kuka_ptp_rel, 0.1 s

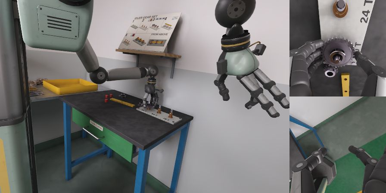R joints 119 87 -115 127 -73 -14 -137, 478 -426 1066, 42 -3 -91, -9 -100 -1, 50, tips 0 -35 145, 23 102 129, 0 33 147, -23 103 129. L joints 24 -4 5 79 -31 -102 47, 594 192 836, 2 1 -100, -95 -33 -2, 74, tips 0 46 145, 23 -39 147, 0 -46 147, -23 -40 147. Torso joints 816. Base. Camera 36 -644 1153, 51 82 -25, 86 -49 11

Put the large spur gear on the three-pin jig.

R: GRIP(49.8)
L: PTP_REL {A1 -0.05, A2 0.16, A3 -0.12, A4 -0.28, A5 0.04, A6 0.37, A7 0.04}
L: GRIP(59.6)
